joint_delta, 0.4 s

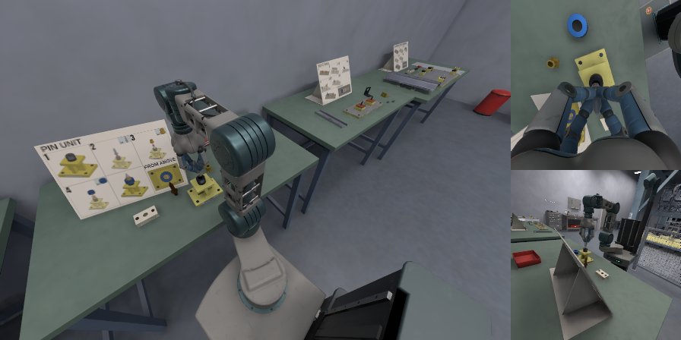R joints 25 -22 -13 109 -1 83 -108, 475 -86 171, 0 0 -100, -27 96 0, 9, tips 0 -13 156, 14 0 156, 0 15 157, -14 0 156. Torso joints 515. Base. Camera -5 104 628, 47 -51 -72, -74 -68 0

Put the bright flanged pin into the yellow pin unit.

R502490504560516436492491t500507496i489500494m500488494r512500494 B500500500
